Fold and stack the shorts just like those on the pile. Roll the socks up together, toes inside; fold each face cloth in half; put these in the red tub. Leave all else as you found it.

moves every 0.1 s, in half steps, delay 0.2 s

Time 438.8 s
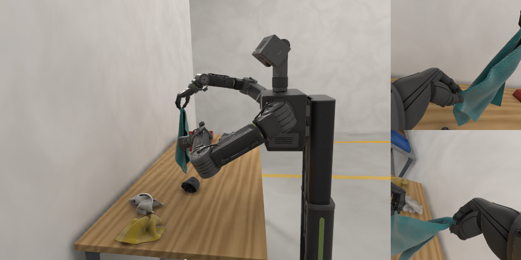C512 R478550648476597500410478462001t513535603i517549605m504548605r490543602l476545592e580527679 L480593612502557582600505494000t513468606i519455606m504457607r490461602l477460592e502578500

R521522505501522499500 L500476467476502506500
R520522504501520499500 L501476472477502505500
R520522506500520497500 L501474475476502506500
R518522505500520497500 L500472476476500506500
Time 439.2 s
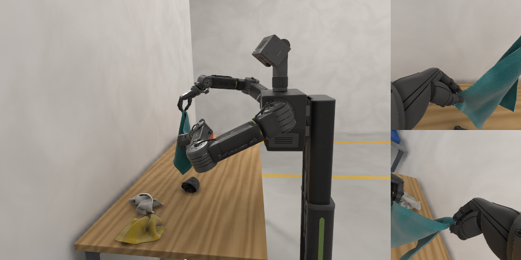C512 R481554649477597503406479473001t512535603i517549605m504548605r490543602l476545592e583528680 L480590607500567574600508493000t513468606i519455606m504457607r490461602l477460592e499571498

R520520504500520497500 L501472477476500506500
R520520504501522499500 L501468477476502506500
R521520505501522499500 L504468480476502506500e487452509
R521522505501522499500 L504466483476502506500e485440511
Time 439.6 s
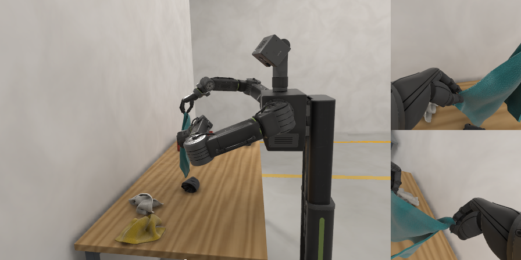C512 R484558651479598505403480483001t512535603i517549605m504548605r490543602l476545592e585529681 L480586604498576565599510492000t513468606i519455606m504457607r490461602l477460592e497564498

R518522505501520499500i500491497 L503466486476502506500e487436515
R518522505500520497500 L503464492477502508500e488434516
R518520505499520499500 L505464493477502508500e491434519
R520520504499522499500 L506464497477502508500e493434525
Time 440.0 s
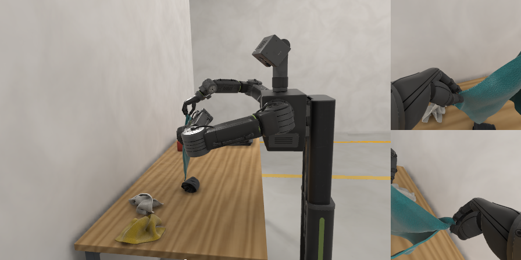C512 R487561652480598508402481494000t512535603i517548605m504548605r490543602l476545592e587531681 L480582601496584554599512489000t513468606i519455606m504457607r490461602l477460592e495555500

R520520504500522500500 L506464497477502508500e495430527
R520520504501522499500 L507462499477502508500e499424528
R520520504501520499500 L508462500477502508500e502426531
R518518505500518497500m500498499 L507464502478502509500e504426528
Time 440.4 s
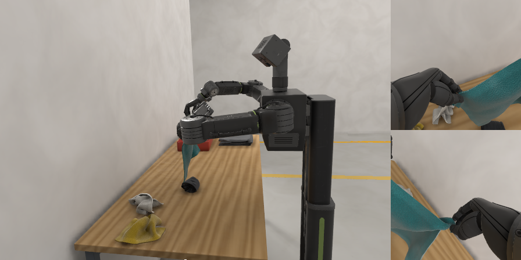C512 R489565653482598510402482506000t512535603i518548605m504548605r490543602l476545592e588532682 L480577601493590543598514487000t513468606i519455606m504457607r490461602l477460592e494544504

R517518504500516497500 L507468502480500508500e507430529
R514514503500514497500 L504474502484500506500e509438524
R510510502500510500500m500498499 L503478500489500502500e508452517
Le505470509
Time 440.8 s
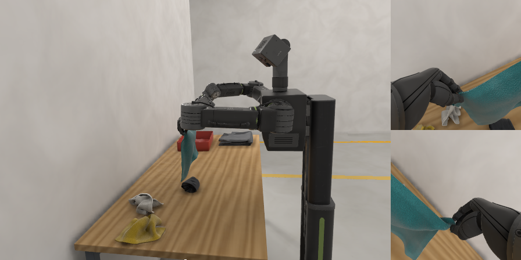C512 R492568655484598512403483516000t511535602i518548605m503548604r490543602l476545592e589533682 L481572601489594533597517484000t513468606i519455606m504457607r490461602l477460592e495533508

R506502497500504500500 L503492497
L503496497499500501500
hold
hold
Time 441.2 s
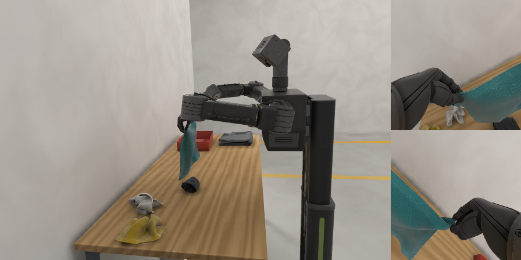C512 R493569655485598512403483519000t511535602i518548605m503547604r490543602l476545592e589533682 L481570601489595529597517484000t513468606i519455606m504457607r490461602l477460592e496529509

R500498497
hold
hold
hold
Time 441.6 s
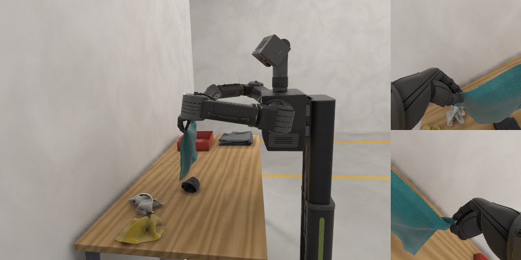C512 R493569655485598512403483520000t511535602i518548605m503547604r490543602l476545592e589533682 L481570601488595529597517484000t513468606i519455606m504457607r490461602l477460592e496529509

hold
hold
hold
R503498497
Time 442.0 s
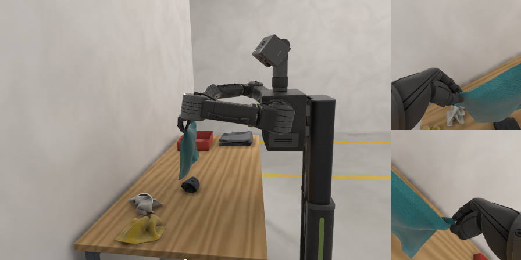C512 R493569655485598512403483520000t511535602i518548605m503547604r490543602l476545592e589533682 L481570601488595529597517484000t513468606i519455606m504457607r490461602l477460592e496529509

hold
hold
hold
hold
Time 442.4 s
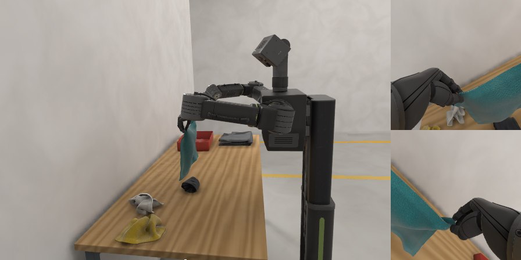C512 R493569655485598512403483520000t511535602i518548605m503547604r490543602l476545592e589533682 L481570601488595529597517484000t513468606i519455606m504457607r490461602l477460592e496529509

hold
hold
hold
hold
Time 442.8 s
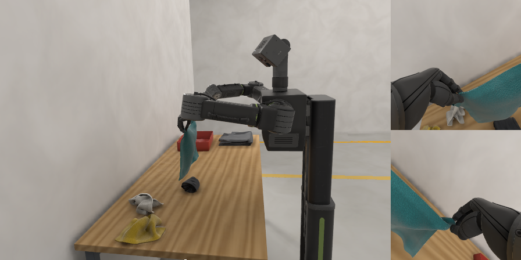C512 R493569655485598512403483520000t511535602i518548605m503547604r490543602l476545592e589533682 L481570601488595529597517484000t513468606i519455606m504457607r490461602l477460592e496529509

hold
hold
hold
B500497500
B500492500
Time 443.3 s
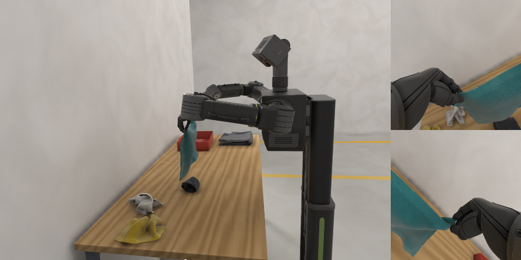C512 R493569655485598512403483520000t511535602i518548605m503547604r490543602l476545592e589533682 L481570601488595529597517484000t513468606i519455606m504457607r490461602l477460592e496529509

B500486500
B500480500
B500473500
B500468500
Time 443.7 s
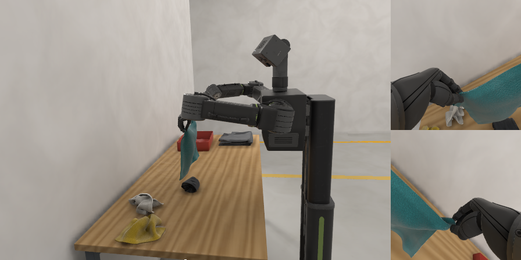C512 R494569658485598512403483520000t511535602i518548605m503547604r490543602l476545592e590533687 L482570604488595529597517484000t513468606i519455606m504457607r490461602l477460592e497529515

B500463500
B500459500
B500454501
B500450501
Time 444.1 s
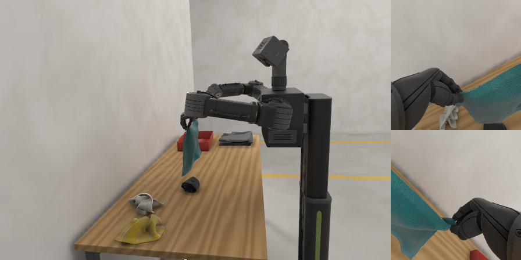C512 R497569673485598512403483520000t511535602i518548605m503547604r490543602l476545592e593533702 L485570619488595529597517484000t513468606i519455606m504457607r490461602l477460592e500529530

B500446500
B500443500
B500440500
B500438500
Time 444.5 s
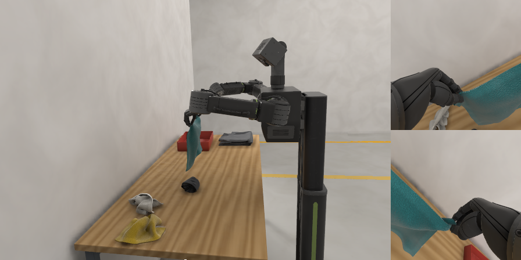C512 R501569694485598512403483520000t511535602i518548605m503547604r490543602l476545592e598533724 L490570640488595529597517484000t513468606i519455606m504457607r490461602l477460592e505529551

B500437500
B500436501
B500436501
B500436500
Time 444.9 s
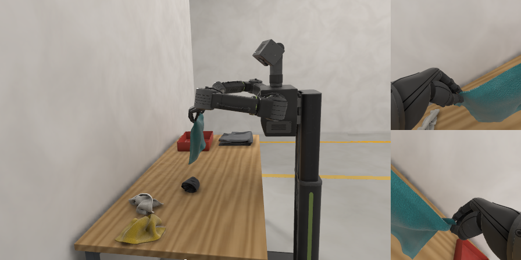C512 R507569720485598512403483519000t511535602i518548605m503547604r490543602l476545592e604533750 L495570666488595529597517484000t513468606i519455606m504457607r490461602l477460592e511529578

B500436500
B500437500
B500439500
B499442500
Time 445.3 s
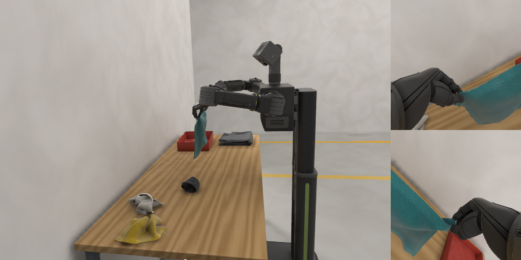C512 R513569747485598512403483519000t511535602i518548605m503547604r490543602l476545592e609533777 L501570693488595529597517484000t513468606i519455606m504457607r490461602l477460592e517529604

B499445501
B500449501
B500452500
B500456500
